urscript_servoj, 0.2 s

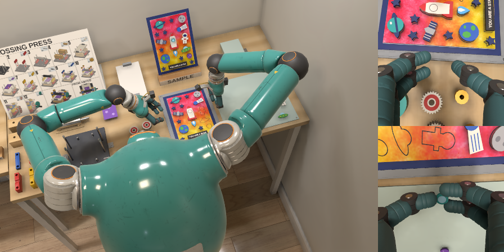R joints 87 81 -96 113 88 -63 50, 410 -321 47, 0 -1 -100, 100 1 0, 4, tips 0 -13 129, 12 6 130, -12 10 131. L joints 75 39 -70 107 -103 54 -99, 394 -81 76, 1 -58 -81, -100 -1 0, 26, tips 0 22 145, 12 -21 146, -12 -21 147. Torso joints 472. Base. Camera -483 -23 1381, 52 -10 -85, -26 -96 -4
servoj([1.5247, 1.4142, -1.6691, 1.9733, 1.5399, -1.1018, 0.8740]) # right
rq_move(246) # right
set_thumb([0.000, -0.013, 0.129]) # right
set_index([0.012, 0.006, 0.130]) # right
set_middle([-0.012, 0.010, 0.131]) # right
servoj([1.3098, 0.6724, -1.2169, 1.8761, -1.7982, 0.9440, -1.7196]) # left
rq_move(202) # left
set_thumb([0.000, 0.022, 0.145]) # left
set_index([0.012, -0.021, 0.146]) # left
set_middle([-0.012, -0.021, 0.147]) # left
set_torso([0.472])
set_base([0.000, 0.000, 0.0000])

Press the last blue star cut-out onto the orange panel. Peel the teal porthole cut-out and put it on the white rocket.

servoj([1.5533, 1.2989, -1.6606, 2.0048, 1.5071, -1.1264, 1.0342]) # right
rq_move(255) # right
set_thumb([0.000, -0.011, 0.128]) # right
set_index([0.012, 0.005, 0.129]) # right
set_middle([-0.012, 0.007, 0.129]) # right
servoj([1.3112, 0.6728, -1.2162, 1.8780, -1.7998, 0.9449, -1.7174]) # left
set_base([0.000, 0.000, 0.0001])
